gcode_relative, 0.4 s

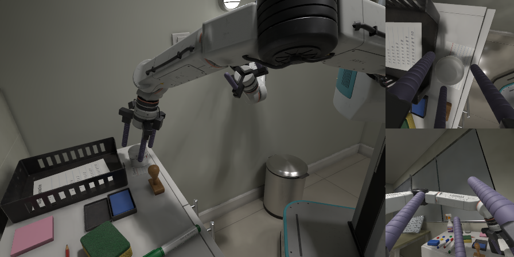R 479 156 308, 21 73 64, 67 -59 45, 100. L 761 336 56, 34 4 -94, -35 -92 -17, 84. Camera 368 868 407, 32 -85 -42, -95 -32 -7

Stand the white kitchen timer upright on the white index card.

T2 G91 G1 X-22.2 Y-2.9 Z62.3 A0.9 B-4.0 C-0.1 S83.7
